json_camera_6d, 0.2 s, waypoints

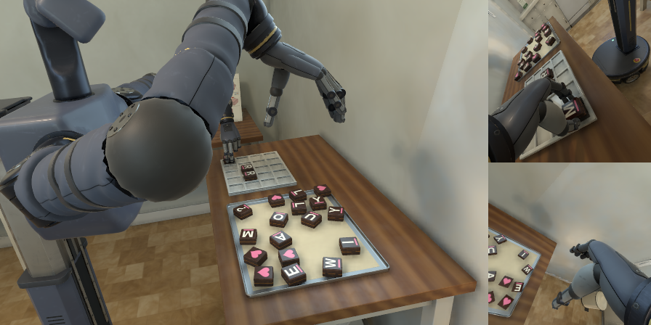R 102 -80 629, 10 91 41, 99 -11 1, 96, tips 15 -12 123, 21 106 124, 4 106 125, -13 107 122, -28 104 102. L -63 -23 1456, 10 91 41, -15 -39 91, 37, tips 14 -21 124, 24 -72 125, 7 -73 125, -10 -41 61, -22 -40 55. Camera 601, -10 -91 -41
{"right": {"position": [0.102, -0.080, 0.629], "rotation": [-0.054, -0.404, 0.913, 0.993, -0.114, 0.008], "gripper": 0.096, "thumb": [0.015, -0.012, 0.123], "index": [0.021, 0.106, 0.124], "middle": [0.004, 0.106, 0.125], "ring": [-0.013, 0.107, 0.122], "little": [-0.028, 0.104, 0.102]}, "left": {"position": [-0.063, -0.023, 1.456], "rotation": [-0.983, 0.156, -0.098, -0.152, -0.392, 0.907], "gripper": 0.037, "thumb": [0.014, -0.021, 0.124], "index": [0.024, -0.072, 0.125], "middle": [0.007, -0.073, 0.125], "ring": [-0.010, -0.041, 0.061], "little": [-0.022, -0.040, 0.055]}}

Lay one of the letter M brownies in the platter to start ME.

{"right": {"position": [0.101, -0.080, 0.628], "rotation": [-0.053, -0.404, 0.913, 0.994, -0.113, 0.008], "gripper": 0.096, "thumb": [0.015, -0.012, 0.123], "index": [0.021, 0.106, 0.124], "middle": [0.004, 0.106, 0.125], "ring": [-0.013, 0.107, 0.122], "little": [-0.028, 0.104, 0.102]}, "left": {"position": [-0.062, -0.018, 1.458], "rotation": [-0.983, 0.158, -0.098, -0.153, -0.393, 0.907], "gripper": 0.038, "thumb": [0.015, -0.020, 0.125], "index": [0.024, -0.073, 0.125], "middle": [0.007, -0.074, 0.125], "ring": [-0.010, -0.041, 0.060], "little": [-0.021, -0.040, 0.055]}}
